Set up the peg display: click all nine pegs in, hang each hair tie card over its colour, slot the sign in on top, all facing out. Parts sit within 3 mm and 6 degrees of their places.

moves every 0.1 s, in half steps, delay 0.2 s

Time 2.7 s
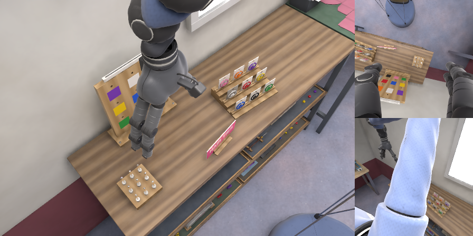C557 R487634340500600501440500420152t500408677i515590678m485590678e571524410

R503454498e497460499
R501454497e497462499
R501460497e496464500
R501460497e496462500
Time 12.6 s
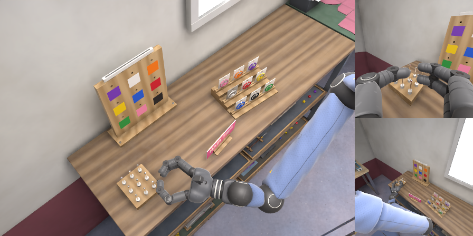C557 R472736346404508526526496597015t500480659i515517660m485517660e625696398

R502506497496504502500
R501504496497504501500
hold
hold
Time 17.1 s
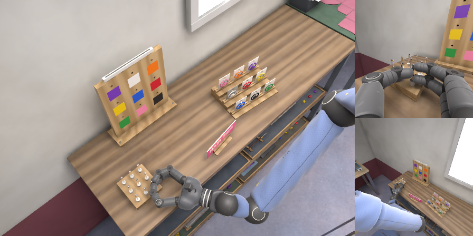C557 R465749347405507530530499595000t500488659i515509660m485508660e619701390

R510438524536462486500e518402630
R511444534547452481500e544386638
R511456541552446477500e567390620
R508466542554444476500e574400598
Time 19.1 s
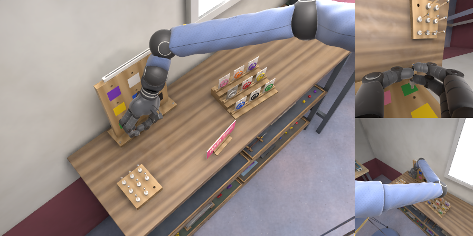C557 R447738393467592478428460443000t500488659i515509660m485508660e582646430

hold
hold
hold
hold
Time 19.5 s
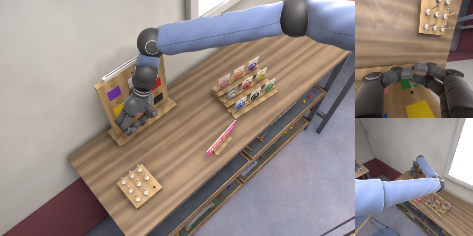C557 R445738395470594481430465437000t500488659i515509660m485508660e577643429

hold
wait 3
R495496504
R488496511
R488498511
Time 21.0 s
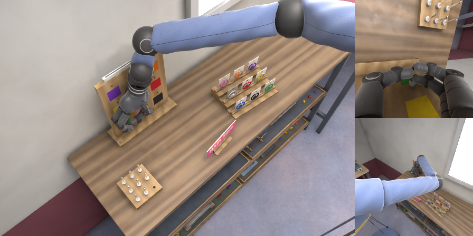C557 R441739399470594481430466437000t500488659i515509660m485508660e573643428

R489494512
R487494513
R484494516
hold
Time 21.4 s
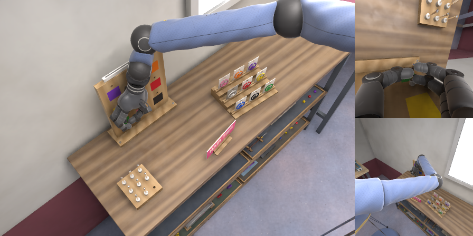C557 R439739401471594481430466437000t500488658i515509660m485508660e571642427

R489494512
hold
hold
R498492503
R504490498
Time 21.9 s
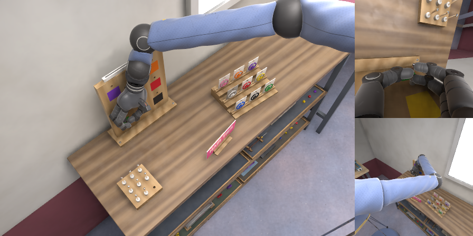C557 R439739401471594481430466437000t500488658i515509660m485508660e571642427

R505490496
hold
hold
hold
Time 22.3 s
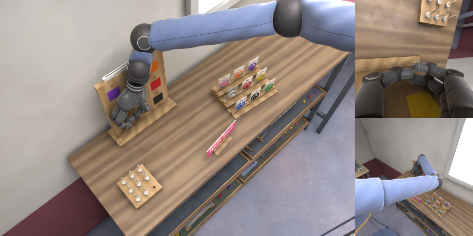C557 R439739401471594481430466437000t500488659i515509660m485508660e572642428

hold
hold
R501494496t500506497i500495498m500495497
R499494497t500500499i500499500m500499500
R501494496t500498500i500501500m500502500
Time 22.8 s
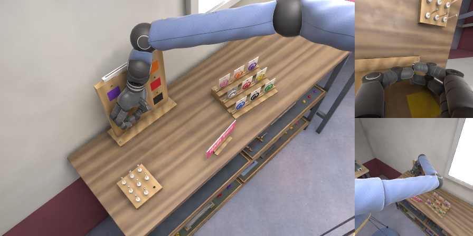C557 R440738402471594481430466438000t500488659i515509660m485508661e572642428

R503492495t500497500i500503500m500504500
R509484497t500496500i500505500m500505500
R516472494498502499500t500494500i500508500m500509500
R529460478488512504500m500507500
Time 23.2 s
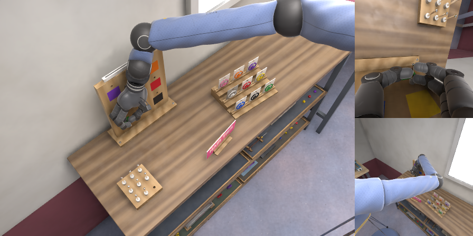C557 R440738401471594481430466437001t500486659i515509660m485510660e572641428

R542454459477522509500
R548460439466534515500e608548522
R542466427455544520500i500501500e624556516
R536478425449548521500e629568502
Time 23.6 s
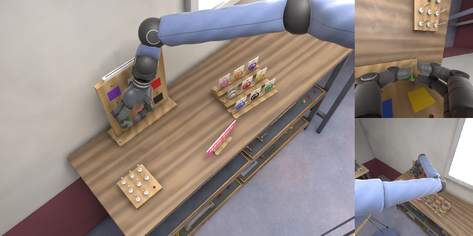C557 R446729396464590475425457450014t500481659i515517660m485518661e588646433

R528486430449548521500e622558498
R524494429451548523500e613538501
R522498428448550523500e606524504
R523500426447550525500e597526495
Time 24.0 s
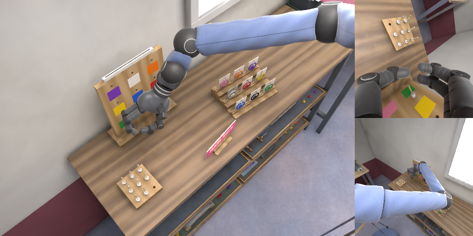C557 R453725381442573464423436495015t500480659i515518660m485518661e612656434

R523504431449548526500e589550475
R519504436453544524500
R519510440457544521500
R516510443457544521500
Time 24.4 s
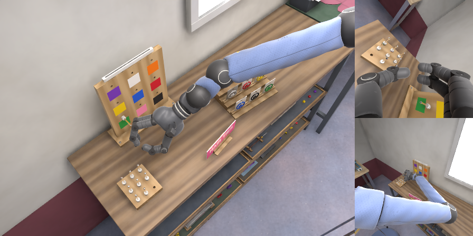C557 R456725367420550466440433543015t500480659i515518660m485518661e629665430

R516514443457544521500
R515514442458544523500e550600396
R516516443457546521500
R518520445457546521500
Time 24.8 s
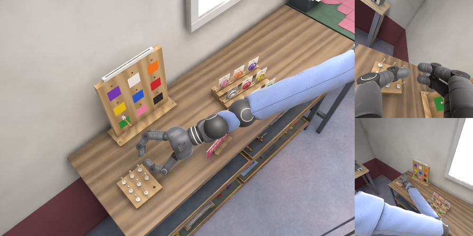C557 R459726356406529480467446577015t500480659i515518660m485518661e641685412

R519526443455548520500
R519530443454550522500
R521534447457548521500e513590323
R521536458463542516500e505568346
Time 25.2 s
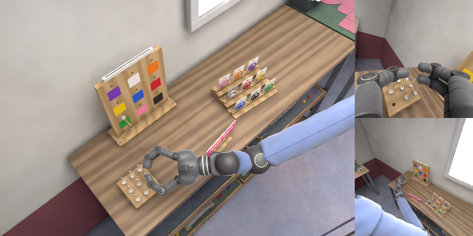C557 R463730345401514504500472596015t500480659i515518660m485518661e648706381

R516532472473532511500
R511526483483522508500
R507516490491512506500
hold
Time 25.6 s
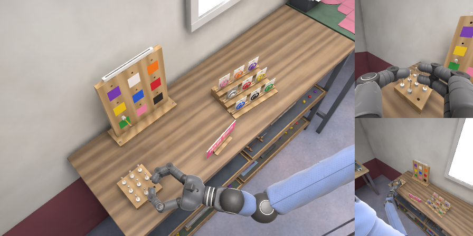C557 R466737339404508527527497596015t500480659i515518660m485518661e648716357

R499500497
R499498497
hold
hold
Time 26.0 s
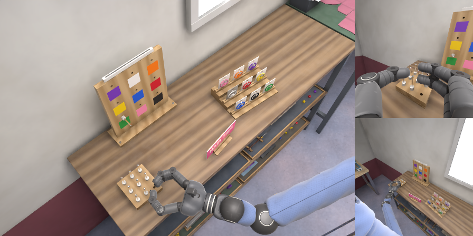C557 R467738338405507530530500595015t500480659i515518660m485518661e648717354

hold
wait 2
R498512499
R497526498
R491542499
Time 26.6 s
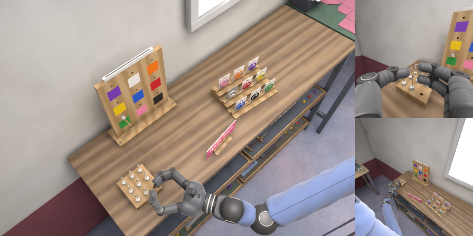C557 R467739338405507530530500595015t500480659i515518660m485518661e648717354

R486548503e481502492
R476548508501502498500e470502494
R467538509
R467522507
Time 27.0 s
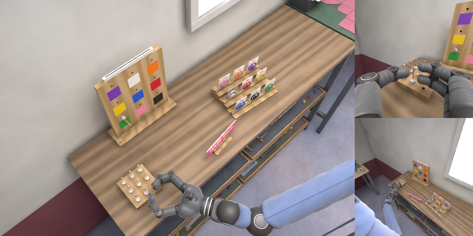C557 R463749339405506531531500595015t500480659i515518660m485518661e644718352

R475510505
R486500503
hold
hold
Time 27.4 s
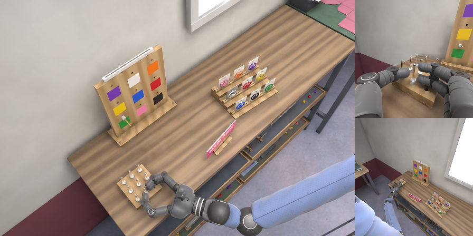C557 R458752341405507531531500595015t500480659i515518660m485518661e639719350

hold
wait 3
Rt500506500i500495500m500494500
hold
Ri500495500m500494500
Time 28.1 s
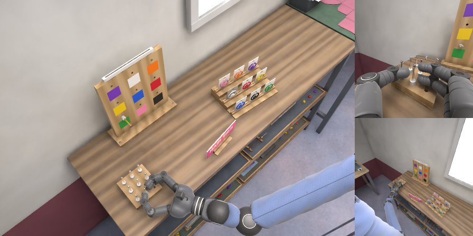C557 R458752341405507531531500595013t500482659i515517660m485517661e639719351

Rt500504500i500495500m500494500
Rt500504500i500495500m500494500
Ri500495500
Rt500500499i500499499m500499499
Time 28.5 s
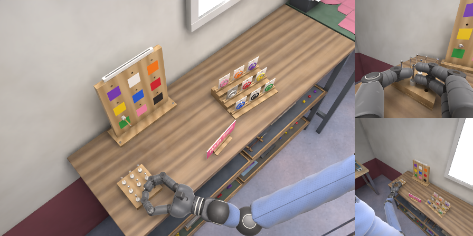C557 R458752341405507531531500595000t500488659i515510660m485509661e639719351

Rt500504496i500497497m500496497
Rt500509494i500493496m500493496
Rt500512492i500491495m500491494
hold
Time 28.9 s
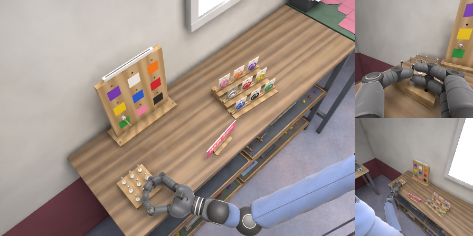C557 R458752341405507531531500595000t500488659i515509660m485508660e639719351

R499490497i500490495m500490494
R501476496
R509460501505494496500
R523448508517482492500e533472587
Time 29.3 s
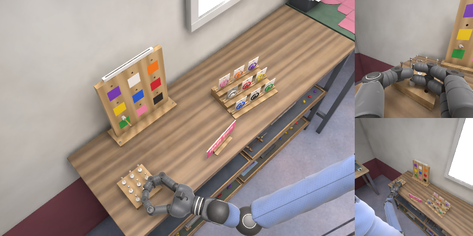C557 R458750341405507531531500595000t500488659i515509660m485508660e639718351

R539444524531470487500e561456621
R555452537541458482500e588446620
R560456547547452481500e598438612
R556464552549448480500e584434607
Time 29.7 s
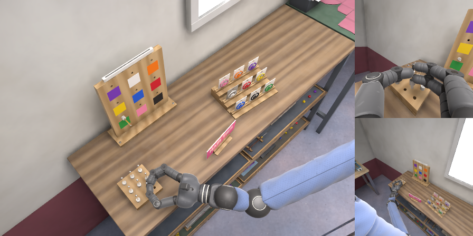C557 R465740345402512514512479597000t500488659i515509660m485508660e651711370

R548472554548448479500e559428610
R539478557548450479500e527412632
R529482561548450479500
R524486564548450479500
